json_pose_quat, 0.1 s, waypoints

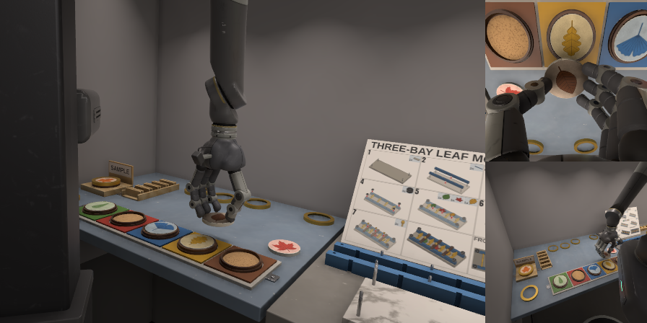R 181 -369 87, 0 0 -100, 79 61 0, 50, tips 0 -35 175, 30 32 177, 0 39 178, -30 31 177. Base. Camera -583 -176 358, 94 -30 -19, -29 -95 7
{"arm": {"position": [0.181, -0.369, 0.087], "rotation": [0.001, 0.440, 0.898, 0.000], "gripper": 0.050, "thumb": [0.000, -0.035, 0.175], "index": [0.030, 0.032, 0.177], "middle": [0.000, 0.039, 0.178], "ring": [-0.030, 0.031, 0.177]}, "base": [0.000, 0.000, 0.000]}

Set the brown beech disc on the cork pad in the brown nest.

{"arm": {"position": [0.095, -0.387, 0.087], "rotation": [-0.005, 0.566, 0.825, 0.000], "gripper": 0.035, "thumb": [0.000, -0.022, 0.172], "index": [0.030, 0.029, 0.176], "middle": [0.000, 0.028, 0.176], "ring": [-0.030, 0.028, 0.176]}}
